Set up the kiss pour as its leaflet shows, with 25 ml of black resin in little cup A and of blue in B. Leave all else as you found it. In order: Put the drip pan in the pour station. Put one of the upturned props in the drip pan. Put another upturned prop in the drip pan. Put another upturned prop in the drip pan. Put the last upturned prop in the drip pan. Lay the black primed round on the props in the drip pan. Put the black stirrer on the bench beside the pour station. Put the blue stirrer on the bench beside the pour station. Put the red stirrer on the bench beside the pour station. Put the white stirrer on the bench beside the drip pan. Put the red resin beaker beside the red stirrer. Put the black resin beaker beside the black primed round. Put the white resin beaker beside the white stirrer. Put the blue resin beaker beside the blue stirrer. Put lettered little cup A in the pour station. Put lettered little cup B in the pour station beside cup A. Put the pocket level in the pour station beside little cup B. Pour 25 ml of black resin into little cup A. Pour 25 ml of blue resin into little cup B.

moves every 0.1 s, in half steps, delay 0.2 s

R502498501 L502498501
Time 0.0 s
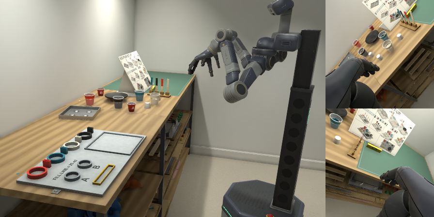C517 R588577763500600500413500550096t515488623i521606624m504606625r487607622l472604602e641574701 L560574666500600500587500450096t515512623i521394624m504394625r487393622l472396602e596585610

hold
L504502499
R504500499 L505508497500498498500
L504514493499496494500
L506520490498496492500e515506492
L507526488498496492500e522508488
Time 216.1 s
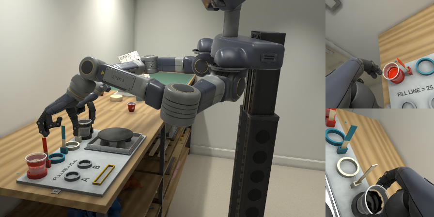C517 R421614564498600502407499463051t515510624i524576626m507576625r490543556l478542551e490560639 L425592478500600501600500505076t515499625i524408626m506408626r490459566l479461560e516553435

hold
hold
Rt501509500i499497500m499495499
Rt500503500i500499500m500498500
Rt500499500i500501500m500501500
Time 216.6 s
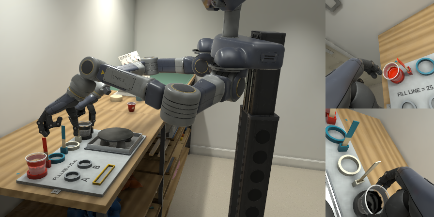C517 R421616564498600502407499463051t515510624i524576626m507576625r490543556l478542551e491562639 L425592478500600501600500505076t515499625i524408626m506408626r490459566l479461560e516553435

Rt500498500i500502500m501502500
Rt500497500i500504500m500503500
Rt500496500i500504500m500504500
Rt500489500i500514500m500514500r500498504l500498504
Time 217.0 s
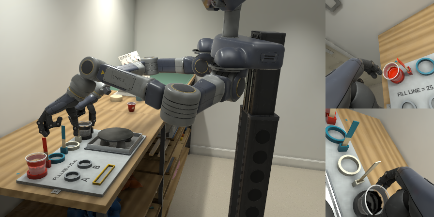C517 R421616564498600502407499463055t515508624i524578626m507578625r490543556l478542551e491562639 L425592478500600501600500505076t515499625i524408626m506408626r490459566l479461560e516553435

Rt500488500i500516500m500517500r500499503l500499503
Rt500493500r500498507l501498506
Rr500500504l500499503
Rr500500504l500500503
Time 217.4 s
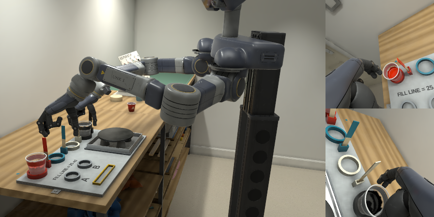C517 R421616564498600502407499463081t515497624i524593626m507592626r490542559l478541553e491562639 L425592478500600501600500505076t515499625i524408626m506408626r490459566l479461560e516553435

Rr500500502l500500502
Rr500500502
hold
Rr500500502l500500501
Rr500499501
R502494501
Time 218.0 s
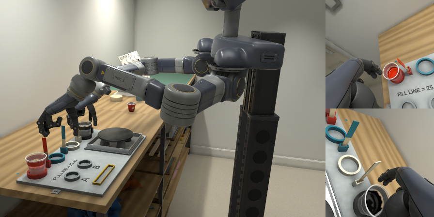C517 R421616564498600502407499463084t515497624i524596626m507596625r490541565l478540558e491562639 L425592478500600501600500505076t515499625i524408626m506408626r490459566l479461560e516553435

R503466503r500499501l501500501e498478500
R504434509500496500500l501499501e502464510
R510418531500492500500e513464526
R518418555498488499500e528468547
R524430579498484499500
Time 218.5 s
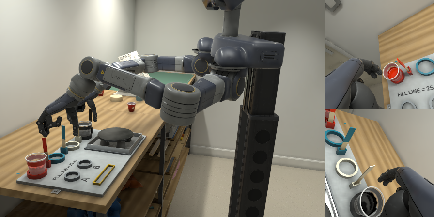C517 R422607566498600502408499461084t515497624i524596626m507596625r490540566l479539559e492555642 L425592478500600501600500505076t515499625i524408626m506408626r490459566l479461560e516552435

R524446589498484499500
R523464583500486498500
R518480565500490498500
R511492536e519502518
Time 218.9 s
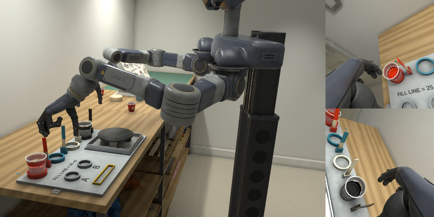C517 R425594580498600501412499452084t515497624i524596626m507596625r490540566l479539560e500553653 L425592478500600501600500505076t515499625i524408626m506408626r490459566l479461560e516552435

Re505498505
hold
hold
hold
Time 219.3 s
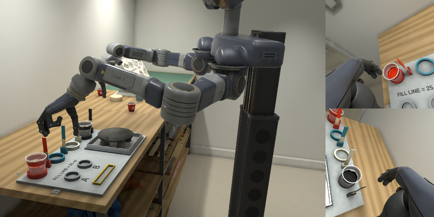C517 R428591589499600500414499448084t515497624i524596626m507596625r490540566l479539560e505553658 L425592478500600501600500505076t515499625i524408626m506408626r490459566l479461560e516552435

hold
B499497495
B497487481
B494474464
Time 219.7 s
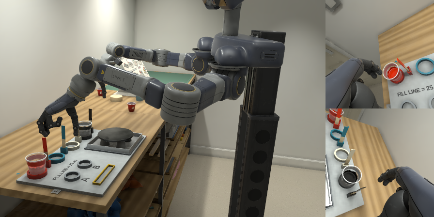C517 R428591589499600500414500448084t515497624i524596626m507596625r490540566l479539560e505553658 L425592479500600501600500505076t515499625i524408626m506408626r490459566l479461560e516552435

B492466452
B492465451
B493472460
L501502489500500500500 B496485478
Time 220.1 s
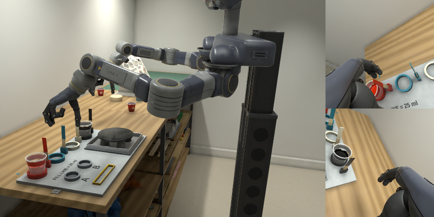C517 R437592623499600500408500460084t515497624i524596626m507596625r490540566l479539560e524553680 L420591514500600500600500492076t515499625i524408626m506408626r490459566l479461560e504552457

B499492488
B500487480
B499475463
B498467450
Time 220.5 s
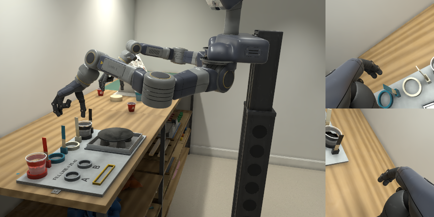C517 R443591635499600501406500466084t515497624i524596626m507596625r490540566l479539560e532553689 L418592527500600501599500485076t515499625i524408626m506408626r490459566l479461560e500552469

B498465450
B498471460
B499485479
B500492488
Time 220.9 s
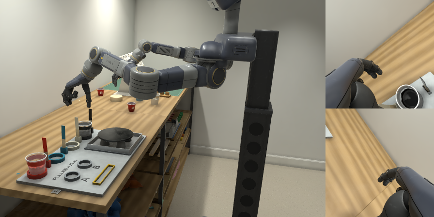C517 R457592669499600500402499479084t515497624i524596626m507596625r490540566l479539560e550553705 L418591566500600499596500472076t515499625i524408626m506408626r490459566l479461560e491552490

B502487480
B504474462
B504465451
B504464451
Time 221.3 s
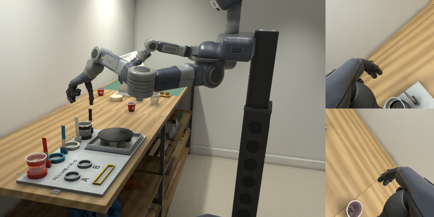C517 R463591677500600502401500484084t515497624i524596626m507596625r490540566l479539560e558553713 L418593576501600502594500467076t515499625i524408626m506408626r490459566l479461560e488552501

B503472462
B502487481
hold
hold
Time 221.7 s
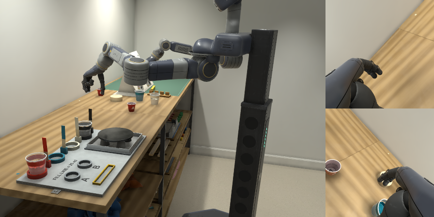C517 R482592713499600499400499498084t515497624i524596626m507596625r490540566l479539560e581553730 L424591618500600499589500454076t515499625i524408626m506408626r490459566l479461560e480552530

hold
hold
hold
R508500506498500500500
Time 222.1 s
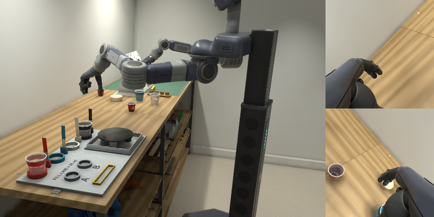C517 R479591707500600501400500498084t515497624i524596626m507596625r490540566l479539560e581553730 L422592613501600501589500455076t515499625i524408626m506408626r490459566l479461560e480552531

hold
hold
R499498496
R504500499 L502498501t500503500i499496500m500497500
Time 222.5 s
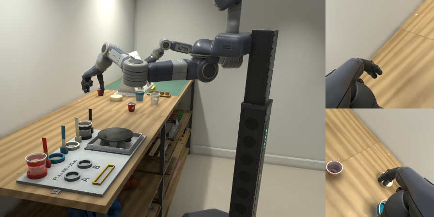C517 R480591709500600500400500498084t515497624i524596626m507596625r490540566l479539560e581553730 L423592614500600500589500454076t515499625i524408626m506408626r490459566l479461560e480552531

R521500509500502500500 L518498522t500504500m500496500
R545498522 L536500545500502500500
R566498533500504500500 L555502571500506500500e482494542
R582498539500508500500 L570502592500508500500e477488557
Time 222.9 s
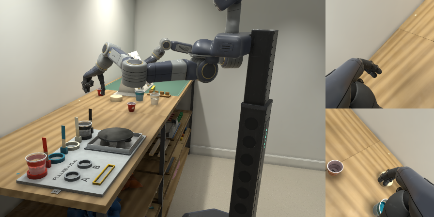C517 R484591711500600501400500499084t515497624i524596626m507596625r490540566l479539560e586554731 L426592619501600500589500454083t515503625i523404626m506404626r490459566l479461560e479552533

R589500542498510500500 L577502602500508500500
R589500542498510500500e590510496 L578502604500508502500
R589500542500510500500e588504490 L578504604500508500500
R589500542500510498500 L578502604500510500500
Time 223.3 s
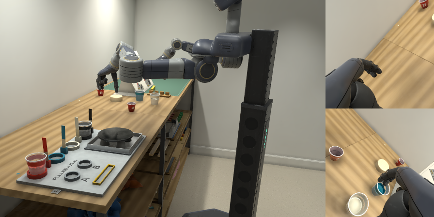C517 R503591720499600500400499506084t515497624i524596626m507596625r490540566l479539560e605556731 L442593640500600500586500449084t515503625i523404626m506404626r490459566l479461560e474550548

R589498542500512498500 L577502602500510500500e493492597
R588498540500512498500 L577504602500510500500e500492601
R588498540500510500500 L577506602500510500500e508500605
R586498540500508500500 L577506602500512500500e516504607
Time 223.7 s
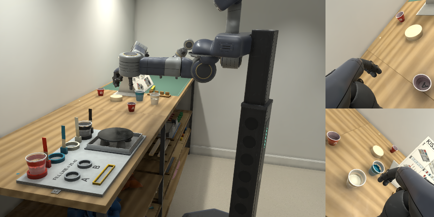C517 R522592729500600500401500514084t515497624i524596626m507596625r490540566l479539560e624559726 L458594664500600500582500442084t515503625i523404626m506404626r490459566l479461560e472549569

R575500535500506498500 L577508602502512500500e524504603
R558500527500504498500 L577512600502512501500e534506603
R534498514 L575512601502512501500e542502603
L575514601502512500500e549508599
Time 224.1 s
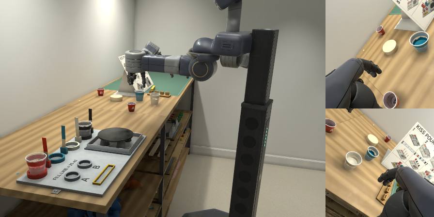C517 R537592737500600500402500519084t515497624i524596626m507596625r490540566l479539560e636561720 L473595684500600500577499436084t515503625i523404626m506404626r490459566l479461560e476549587

L574520599502514500500e557512595
L573530593500514500500e565518587
L557538572500514502500e555522565
L537542549502512501500e539522542
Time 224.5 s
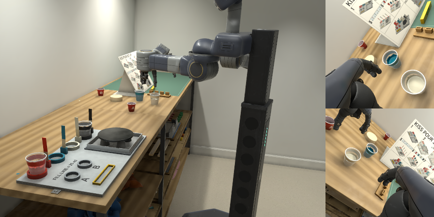C517 R540592738500600500402500519084t515497624i524596626m507596625r490540566l479539560e639561718 L490600707500600500570499429084t515503625i523404626m506404626r490459566l479461560e486550608

L516530521
L505510503502502500500
hold
R501498498
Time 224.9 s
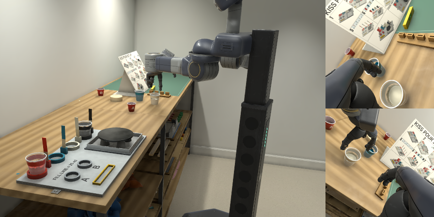C517 R540592738500600500402500519084t515497624i524596626m507596625r490540566l479539560e639561719 L497607716500600500566500424084t515503625i523404626m506404626r490459566l479461560e495554619

L501500498t500499500i500502500m500502500
L500512498t500496500i500504500m500505500
L500528498i500504500
L499536496t500496500i500504500m500505500
